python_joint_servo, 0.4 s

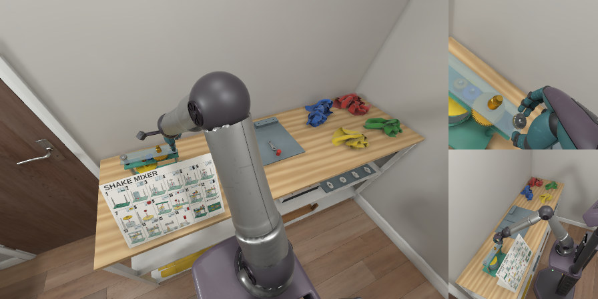R joints -11 33 5 97 -40 19 49, 617 135 225, -1 -1 -100, 100 0 -1, 34, tips 15 22 124, 23 72 125, 6 71 125, -10 41 65, -22 39 59. Torso joints 810. Base. Camera 15 126 833, 61 -25 -75, -37 -93 0
arm.servo_j([-0.196, 0.581, 0.092, 1.687, -0.702, 0.328, 0.860])
arm.gripper.move(0.034)
arm.move_thumb(0.015, 0.022, 0.124)
arm.move_index(0.023, 0.072, 0.125)
arm.move_middle(0.006, 0.071, 0.125)
arm.move_ring(-0.010, 0.041, 0.065)
arm.move_little(-0.022, 0.039, 0.059)
torso.move(0.810)
base.move(0.000, 0.000, 0.000)

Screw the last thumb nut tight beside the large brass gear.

arm.servo_j([0.482, 0.810, 0.864, 1.602, -0.509, 0.422, -0.268])
arm.gripper.move(0.027)
arm.move_thumb(0.015, 0.026, 0.124)
arm.move_index(0.023, 0.068, 0.125)
arm.move_middle(0.006, 0.066, 0.125)
arm.move_ring(-0.010, 0.040, 0.066)
arm.move_little(-0.021, 0.040, 0.059)
